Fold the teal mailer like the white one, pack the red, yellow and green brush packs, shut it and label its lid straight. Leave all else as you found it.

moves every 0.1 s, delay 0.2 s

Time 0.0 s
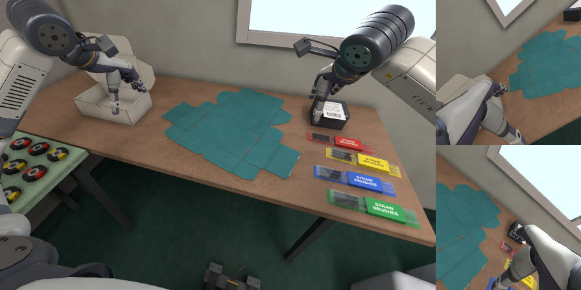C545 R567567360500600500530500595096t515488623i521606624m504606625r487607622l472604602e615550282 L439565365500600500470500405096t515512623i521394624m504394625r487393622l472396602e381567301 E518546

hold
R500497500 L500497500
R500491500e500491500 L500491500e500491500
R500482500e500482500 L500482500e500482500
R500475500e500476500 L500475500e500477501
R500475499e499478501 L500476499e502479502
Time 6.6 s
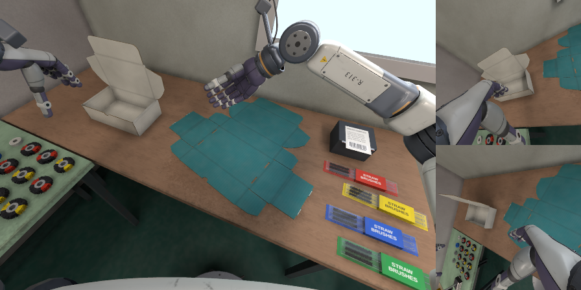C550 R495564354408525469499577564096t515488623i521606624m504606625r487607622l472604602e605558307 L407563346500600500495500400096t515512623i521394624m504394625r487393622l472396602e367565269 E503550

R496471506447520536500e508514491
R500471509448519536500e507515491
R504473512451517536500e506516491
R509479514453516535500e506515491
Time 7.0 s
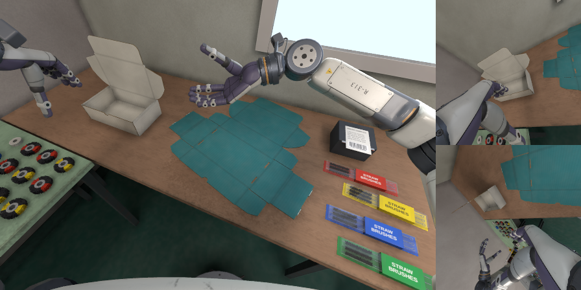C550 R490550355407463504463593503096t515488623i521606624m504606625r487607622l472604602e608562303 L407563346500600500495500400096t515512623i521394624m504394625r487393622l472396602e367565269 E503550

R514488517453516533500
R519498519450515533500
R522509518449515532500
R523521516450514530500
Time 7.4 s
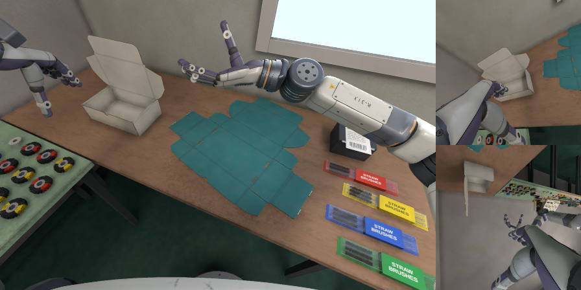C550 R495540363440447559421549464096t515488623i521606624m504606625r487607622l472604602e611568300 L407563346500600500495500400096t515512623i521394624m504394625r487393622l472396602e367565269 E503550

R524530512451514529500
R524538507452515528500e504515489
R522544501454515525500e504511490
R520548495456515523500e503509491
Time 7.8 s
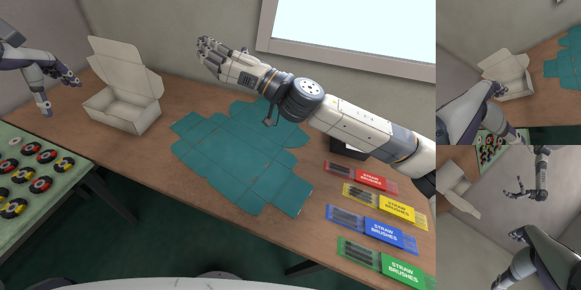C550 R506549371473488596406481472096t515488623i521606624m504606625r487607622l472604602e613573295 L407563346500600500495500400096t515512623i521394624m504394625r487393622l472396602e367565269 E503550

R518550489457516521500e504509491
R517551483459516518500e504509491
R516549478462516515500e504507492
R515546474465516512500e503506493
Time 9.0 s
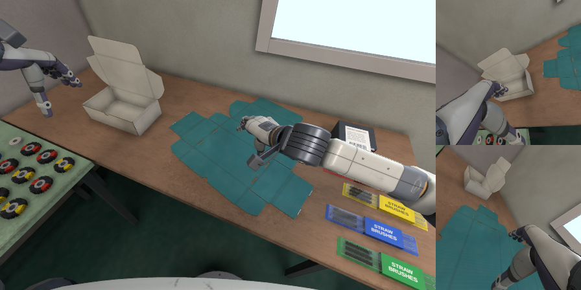C550 R526606344494596526455474585096t515488623i521606624m504606625r487607622l472604602e618583285 L407563346500600500495500400096t515512623i521394624m504394625r487393622l472396602e367565269 E503550

R503506491494503500500
R502503496
hold
R500500500
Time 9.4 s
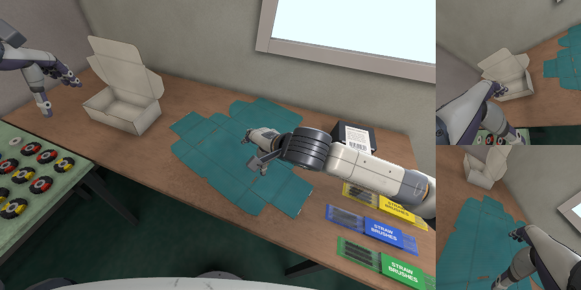C550 R528611337495599512462487592096t515488623i521606624m504606625r487607622l472604602e618584284 L407563346500600500495500400096t515512623i521394624m504394625r487393622l472396602e367565269 E503550

hold
hold
R501502497 L518502511501501500500
R502504494 L536503522503502499500
R503507494 L545503528504503499500
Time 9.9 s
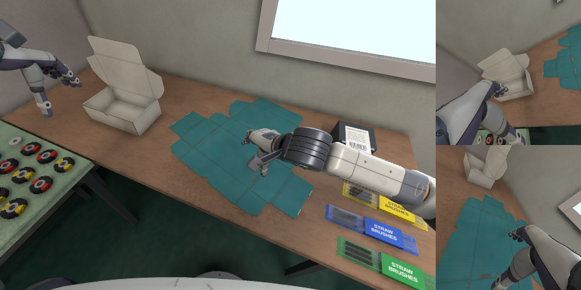C550 R529611337495599512462487592096t515488623i521606624m504606625r487607622l472604602e618584284 L408563347500600500496500400096t515512623i521394624m504394625r487393622l472396602e367565269 E503550

R503507494 L545503528504503500500
R502505492 L544504527504503500500
R502504492 L543504527504503499500
R503506493 L543504527504503499500
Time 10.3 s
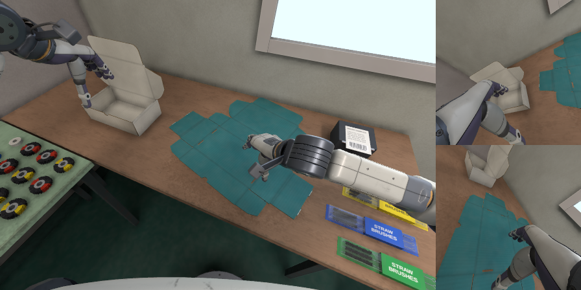C550 R530613334495599511462488592096t515488623i521606624m504606625r487607622l472604602e619585281 L426564358501600505491505401096t515512623i521394624m504394625r487393622l472396602e377570285 E503550

R503506493 L544503527504503499500
R502506493 L544503527504503499500
R502505492 L543504527504502499500
R503506492 L543504527504502500500
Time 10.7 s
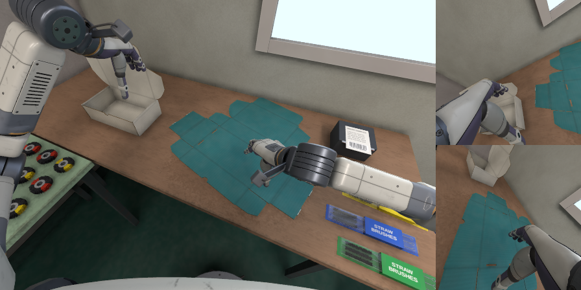C550 R531615331495599512462487592096t515488623i521606624m504606625r487607622l472604602e621585278 L445566370502599510487510401096t515512623i521394624m504394625r487393622l472396602e389573299 E503550

R503506493 L543504527504503500500
R502505493 L540508527504503499500
R501505494 L535514527504502499500
R501504495 L528525527503502499500
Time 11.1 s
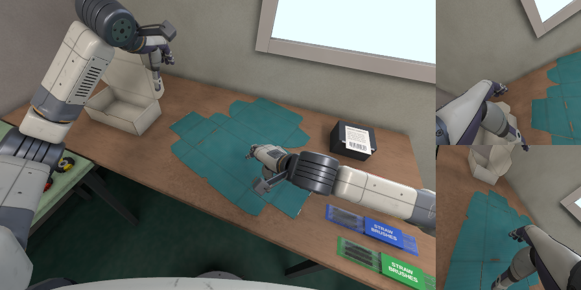C550 R532618328495599512462487592096t515488623i521606624m504606625r487607622l472604602e623586275 L463568382503599515483516403096t515512623i521394624m504394625r487393622l472396602e403574310 E503550

R502503496 L521534527503502499500
R502503496 L517540528503502499500
R501504495 L516540528503502499500
R501504495 L517540528503502499500
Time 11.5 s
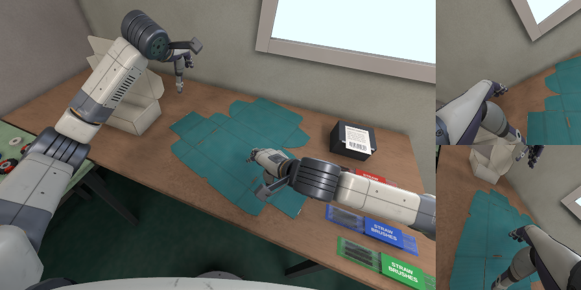C550 R533619325495599512462487592096t515488623i521606624m504606625r487607622l472604602e624586273 L474579394505598519481520404096t515512623i521394624m504394625r487393622l472396602e413578314 E503550

R501503496 L517540528503502500500
R501503496 L517540528503502500500
R501503496 L517540528503502499500
R502504496e501496499 L517541528503502499500
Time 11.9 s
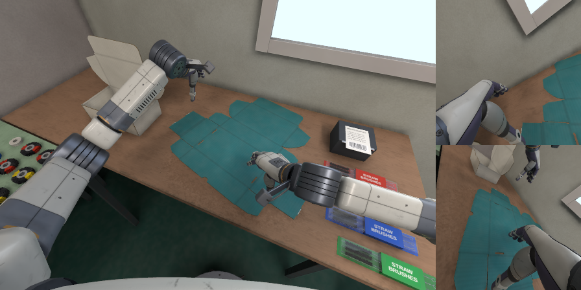C550 R533621324495599512462487592096t515488623i521606624m504606625r487607622l472604602e624587272 L482596407506597523478523405096t515512623i521394624m504394625r487393622l472396602e421583314 E503550

R502504496e502497498 L517540528503502499500
R502503496 L516540529503501499500
R501503496 L515537527503501500500
L509524516
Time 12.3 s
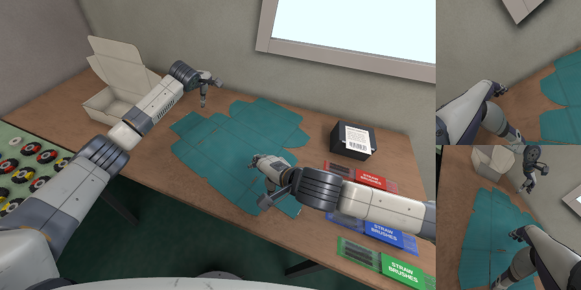C550 R534622322495599512462487592096t515488623i521606624m504606625r487607622l472604602e625586270 L490612419507596526475527407096t515512623i521394624m504394625r487393622l472396602e432586316 E503550

R500501499 L503508506
L498501501501500499500
hold
hold
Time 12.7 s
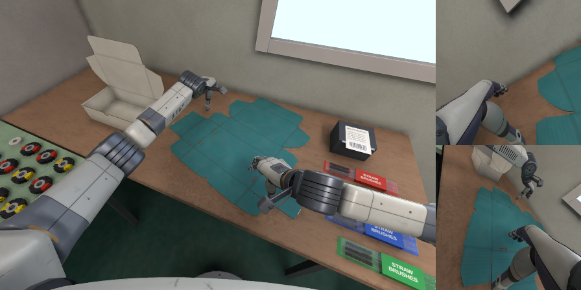C550 R534623321495599512462487592096t515488623i521606624m504606625r487607622l472604602e626586269 L493621425507596528474529408096t515512623i521394624m504394625r487393622l472396602e441585317 E503550

R501508499 L501508498
R502516498 L501516496
R502518499 L501518497
R501515500 L500515499
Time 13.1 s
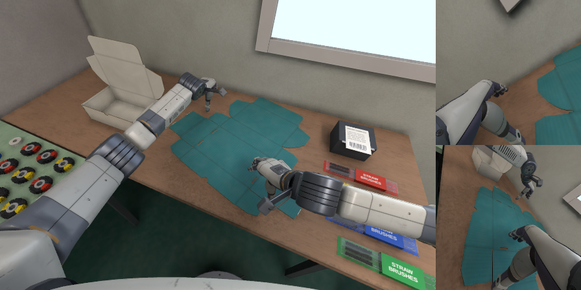C550 R534625321495599512462487592096t515488623i521606624m504606625r487607622l472604602e626586269 L493623424508596528474529408096t515512623i521394624m504394625r487393622l472396602e441586317 E503550

R500509500 L500509500
hold
hold
hold
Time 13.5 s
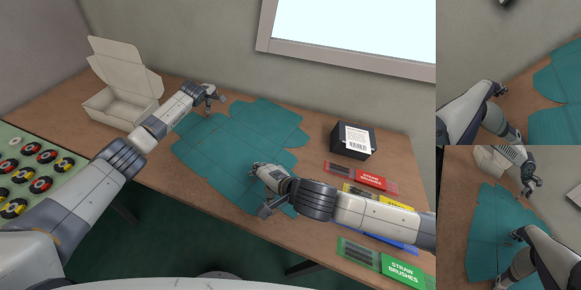C550 R534631320495599512462487592096t515488623i521606624m504606625r487607622l472604602e626588266 L493628424508596528474529408096t515512623i521394624m504394625r487393622l472396602e442588316 E503550

R500502500 L500501500
R500503500 L500503500
R500503500
hold
L500501500
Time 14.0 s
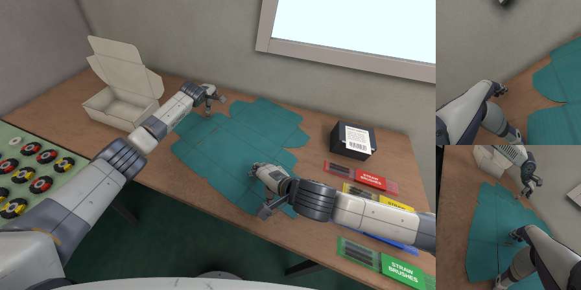C550 R534631320495599512462487592096t515488623i521606624m504606625r487607622l472604602e626589266 L493629424508596528474529408096t515512623i521394624m504394625r487393622l472396602e442588316 E503550

hold
hold
R500502500 L500502500
R500504500 L500503500
L500503500
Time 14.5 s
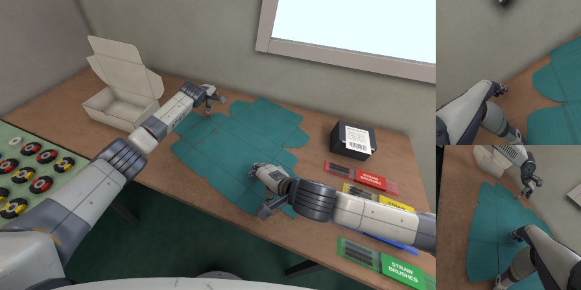C550 R534631320495599511462488592096t515488623i521606624m504606625r487607622l472604602e626589266 L493629424508596528474529408096t515512623i521394624m504394625r487393622l472396602e442588316 E503550

hold
hold
R500501505 L500502496e494501499
R501500510t501500500 L499500491
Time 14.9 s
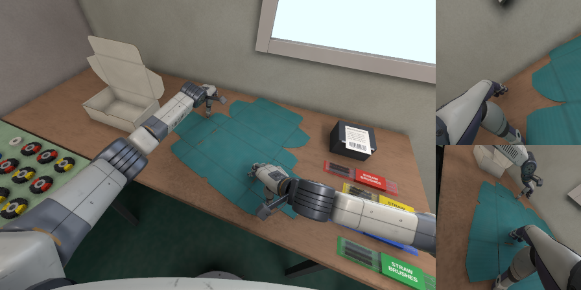C550 R534632321495599511462488592096t515488623i521606624m504606625r487607622l472604602e626589266 L494629424508596528474529408096t515512623i521394624m504394625r487393622l472396602e443588316 E503550

R508500510 L493500486
R517500507t500503501 L486500483
R521499506 L483500481t502503499
R521500506t498505502 L483501480t502504499
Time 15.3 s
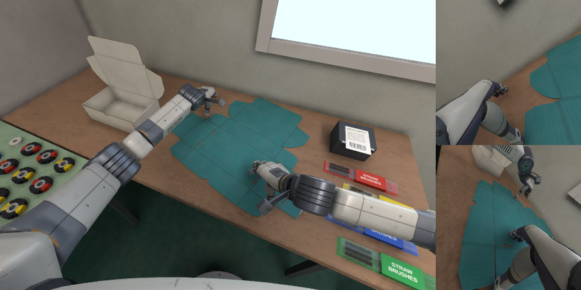C550 R536632323495599511462488592096t517484622i521606624m504606625r487607622l472604602e626588266 L492629419508596528474529408096t514509624i521394624m504394625r487393622l472396602e438591314 E503550

R519500507t498505502 L484501480t502505499
R518501507t499506502 L484501480t502506498
R518500508t499506502 L485501479
R518500509t500506502 L486501478t503506498
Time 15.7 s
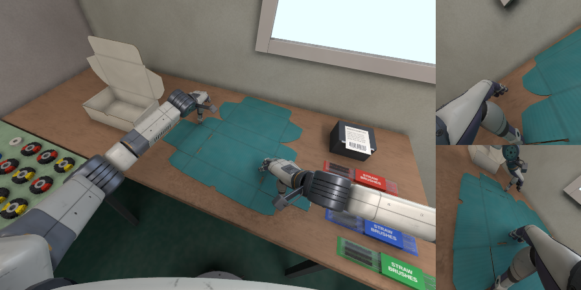C550 R545632326495599511462488592096t515485622i521606624m504606625r487607622l472604602e631582262 L484629411508595529474530408096t514510624i521394624m504394625r487393622l472396602e427596308 E503550

R516501510t500507502 L487501478
R515501510 L488501478t504505499
R514501510 L489501477
R514501511t500507502 L489502477t505505499
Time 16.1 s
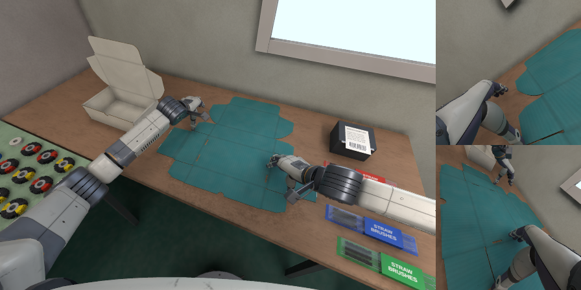C550 R552632330495599511462488592096t515486622i521606624m504606625r487607622l472604602e634577259 L478629402508595529474530408096t513512623i521394624m504394625r487393622l472396602e417600302 E503550

R513501511 L490502476e480503485
R512500511t501507502 L491501478t505505499
R509496505 L493497488
R505491499 L496492499t505504499
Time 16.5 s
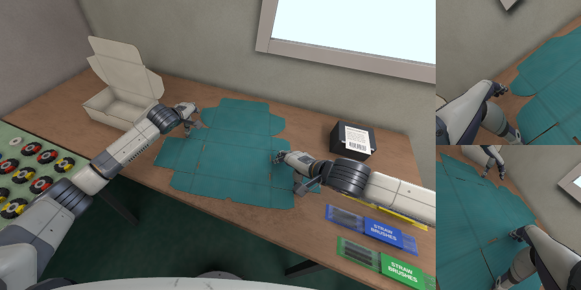C550 R558632334495599511462488592096t514487623i521606624m504606625r487607622l472604602e636574257 L474629392508596529474530408096t514512623i521394624m504394625r487393622l472396602e409602295 E503550

R502482497t501503501 L498481503
R501475499t500496499 L499473502t498498501
R500481499t500495499 L499480501t497496501
R500493499t500496499 Lt497497501
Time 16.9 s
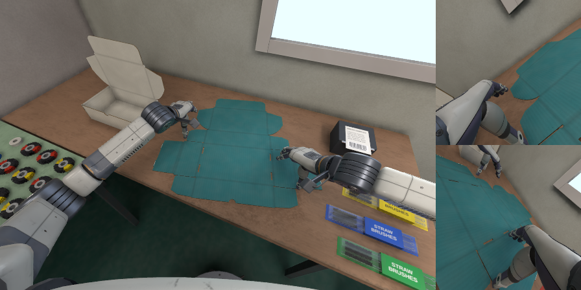C550 R560626334495599512462487592096t515493624i521606624m504606625r487607622l472604602e637570256 L472624390508596528474529408096t519516622i521394624m504394625r487393622l472396602e406601294 E503550

hold
Rt500499500 Lt499499500
L501500500
Li499500500m500507500r500502500
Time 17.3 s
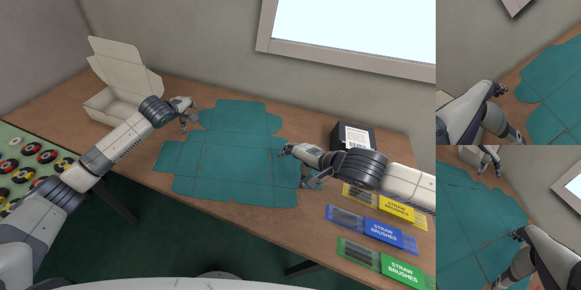C550 R560623334495599512462487592096t515488623i521606624m504606625r487607622l472604602e638568256 L472620390508596528474529408096t516513623i521394624m504394625r487393622l472396602e405599295 E503550

Li497500500m500533494r500520501l501508504
Li496500499m501555473r501551487l503537506
Li496500499m502549457r502561457l507561486
Lm502525462r502539448l506551460
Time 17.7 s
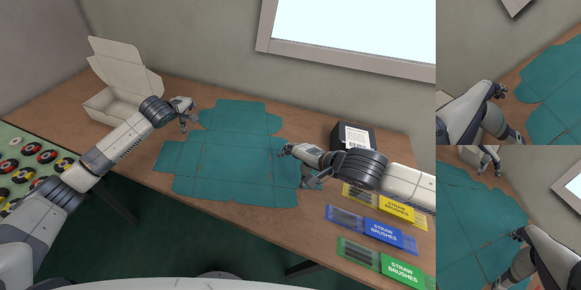C550 R560623334495599512462487592096t515488623i521606624m504606625r487607622l472604602e638568256 L472620391508596528474529408090t515512623i519394624m504418622r488408623l473402605e405599295 E503550

Li498499500m501507480r502513465l504524457
Lm500502493r501501488l500503472
Lm500501495l500500492
Lm500500496r500499496l500500496
